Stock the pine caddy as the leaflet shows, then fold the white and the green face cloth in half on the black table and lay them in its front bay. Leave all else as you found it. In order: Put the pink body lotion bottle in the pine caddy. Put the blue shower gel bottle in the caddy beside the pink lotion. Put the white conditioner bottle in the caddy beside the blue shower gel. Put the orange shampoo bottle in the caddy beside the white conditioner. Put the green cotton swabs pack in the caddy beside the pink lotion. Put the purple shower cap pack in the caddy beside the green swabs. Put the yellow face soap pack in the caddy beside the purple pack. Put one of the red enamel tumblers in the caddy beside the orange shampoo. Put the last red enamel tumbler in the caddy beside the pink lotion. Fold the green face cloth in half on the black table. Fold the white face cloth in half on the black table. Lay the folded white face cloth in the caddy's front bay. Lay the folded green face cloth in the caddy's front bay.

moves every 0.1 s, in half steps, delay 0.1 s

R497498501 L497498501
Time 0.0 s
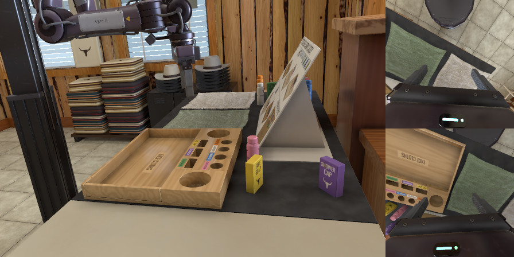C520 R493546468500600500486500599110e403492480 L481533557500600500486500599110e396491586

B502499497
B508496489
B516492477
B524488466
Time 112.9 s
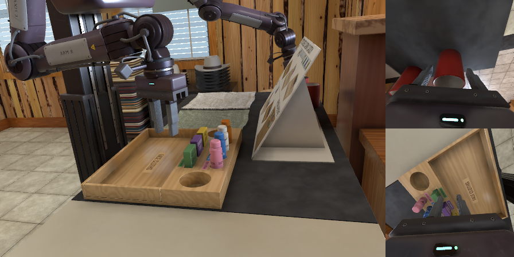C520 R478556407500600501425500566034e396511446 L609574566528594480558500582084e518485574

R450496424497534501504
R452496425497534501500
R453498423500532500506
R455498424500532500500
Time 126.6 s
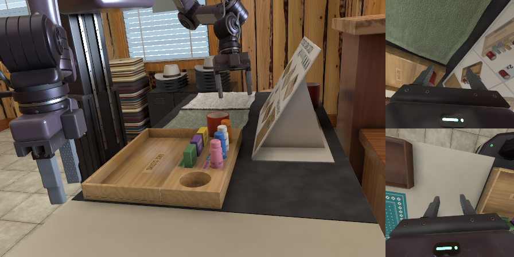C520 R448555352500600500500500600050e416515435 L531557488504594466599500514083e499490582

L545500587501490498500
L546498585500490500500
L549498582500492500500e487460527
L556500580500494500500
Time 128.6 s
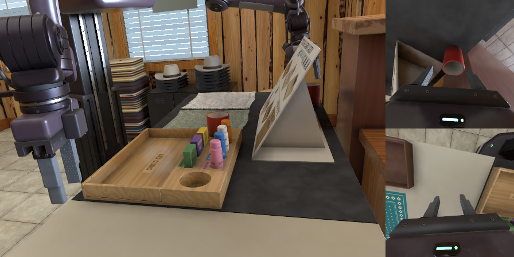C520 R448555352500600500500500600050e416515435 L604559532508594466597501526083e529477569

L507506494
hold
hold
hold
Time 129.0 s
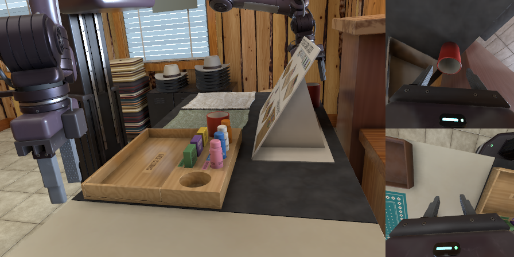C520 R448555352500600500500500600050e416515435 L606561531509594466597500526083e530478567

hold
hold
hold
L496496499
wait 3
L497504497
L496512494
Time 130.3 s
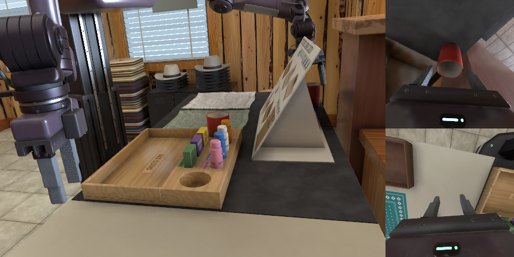C520 R448555352500600500500500600050e416515435 L606566530509594466597500526083e530479565

L496530500
L496530499
L498522499
L498512499
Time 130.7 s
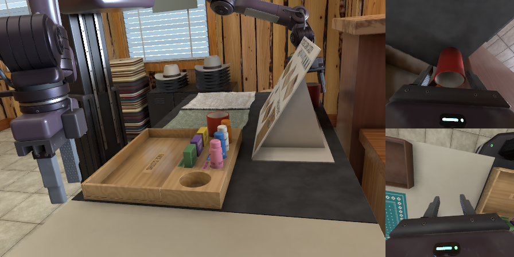C520 R448555352500600500500500600050e416515435 L606573529509594466597500526083e531481562

L496504499
hold
hold
hold
L497498501500500500495
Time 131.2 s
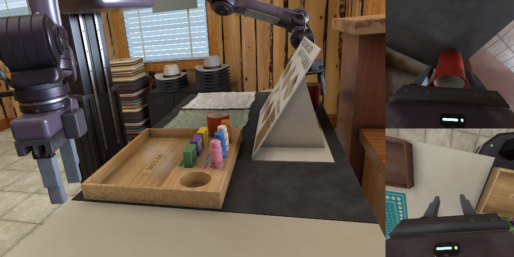C520 R448555352500600500500500600050e416515435 L606574529509594466597500526083e531481560

hold
hold
hold
hold
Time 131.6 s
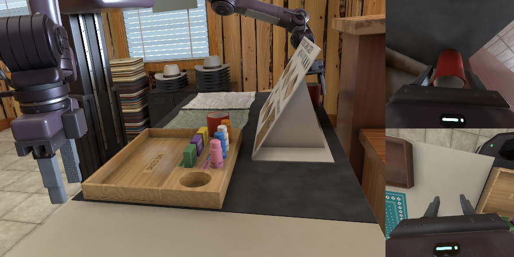C520 R448555352500600500500500600050e416515435 L606574529509594466597500526078e531481560

L496496499501500498495
hold
L497498501500500500495
hold
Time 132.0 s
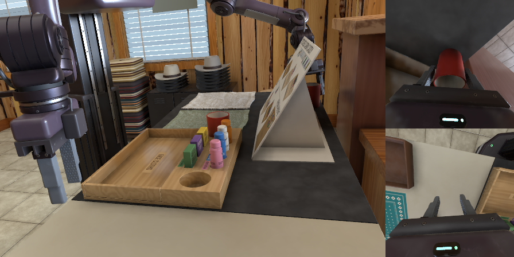C520 R448555352500600500500500600050e416515435 L606574529509594467597500526068e531482561

L496498499500500500495
hold
L496496499500500500495
hold
hold
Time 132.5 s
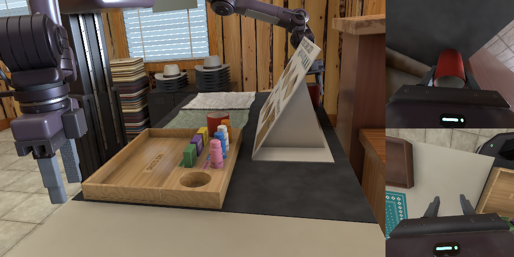C520 R448555352500600500500500600050e416515435 L606574529509594467597500526064e531482561

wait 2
L495488502
L494476504
L491464507
L486460509
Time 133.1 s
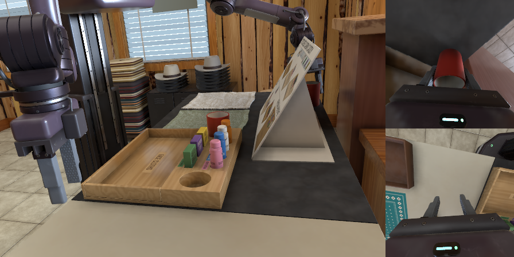C520 R448555352500600500500500600050e416515435 L606572530509594467597500526064e530481562

L474464518
L458474520
L441480524
L428484530
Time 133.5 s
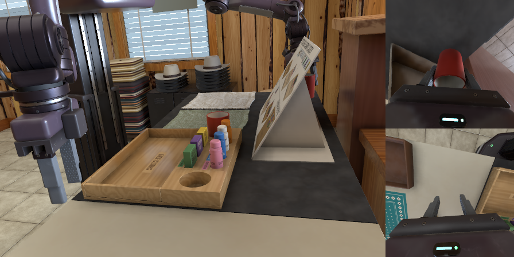C520 R448555352500600500500500600050e416515435 L600565533509594467597500526064e525479572

L423486532
L421486531
L421486527e445468553
L421486520e435494539
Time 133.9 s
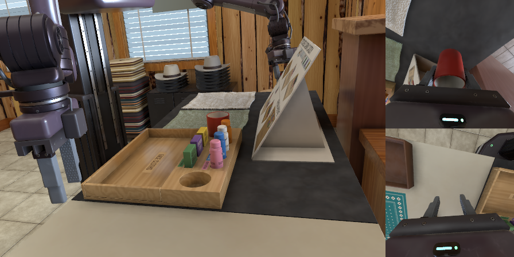C520 R448555352500600500500500600050e416515435 L583562541509594467597500526064e509470591

L417486515499502502500e428506530
L413484507500504500500e430502526
L415480488500506500500
L419480470502508501500
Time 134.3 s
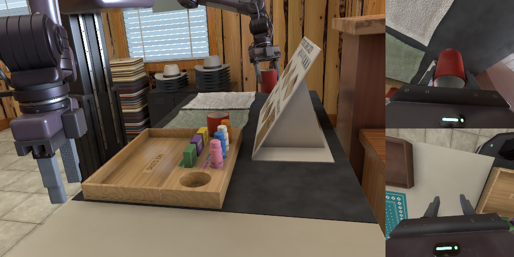C520 R448555352500600500500500600050e416515435 L567559543509594466597500524064e497471596

L427480456502510501500
L434480444500512500500
L439480437500512500500
L440480435500512500500
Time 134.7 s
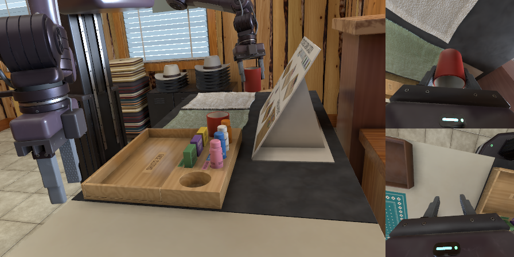C520 R448555352500600500500500600050e416515434 L551555534506594466598500517064e487471598

L442480434497510501500
L443480432497510501500
L445482433500512500500
L447484432500512500500
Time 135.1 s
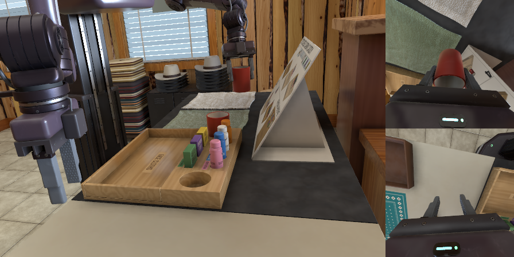C520 R448555352500600500500500600050e416515435 L538551519503594466600500509064e487473597

L451484429500510500500
L454486426500508500500
L457488423500508500500
L460490422498508499500
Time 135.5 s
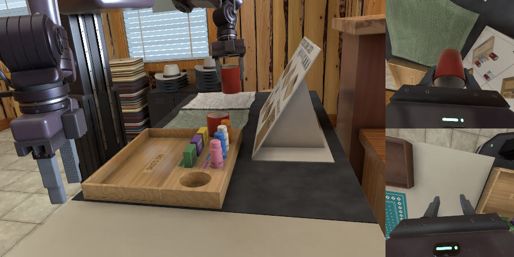C520 R448555352500600500500500600050e416515435 L526547501500594466600500501064e499478591

L463492419497506501500e552546445
R497500501 L466494418499506502500e566538436
L470496419500506500500e565534427
L470496417500506500500e561532421
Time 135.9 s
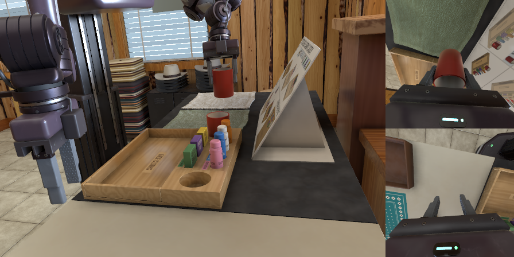C520 R448555352500600500500500600050e416515435 L519546483499594466600500496064e511487578

L470496417500506500500e562526415
L472496418500506500500e559518411
L470496417e558510409
L470496417500504500500e555502404
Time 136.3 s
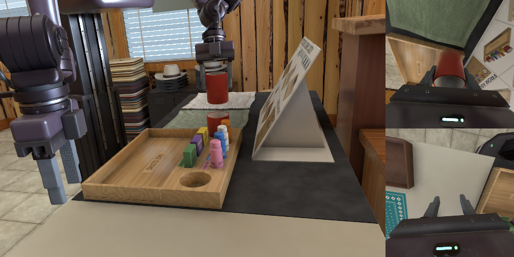C520 R448555352500600500500500600050e416515435 L514546467497594466600500492064e521491563

L472496418500506500500e552492402
L472494418498506499500e549480403
L470494419498504499500e543472401
L471496420499504502500e535466400
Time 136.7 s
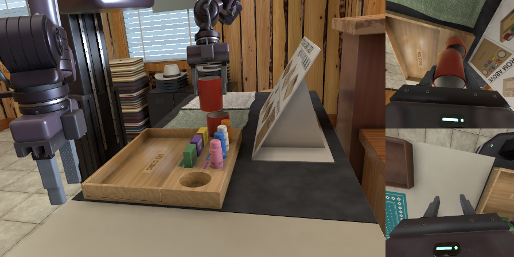C520 R448555352500600500500500600050e416515435 L508546448496594466599500489064e532489542

L471496420499506502500e519474402
L473496421500506500500e499490409
L475496421
L478496425498502499500
